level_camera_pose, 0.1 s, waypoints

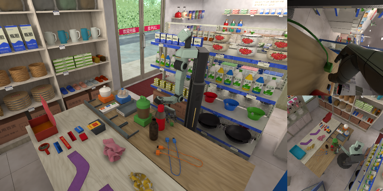R 267 1000 1231, 3 55 -83, 100 0 3, 30, tips 19 22 149, 20 91 150, 8 52 90, -13 49 80. Base. Camera 1043, -1 49 87, 100 1 0
R567750558503555417600500503030t500500500i500500500m500500500r500500500 B500500500

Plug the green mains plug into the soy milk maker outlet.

R567755557503555417600500503031m499500500
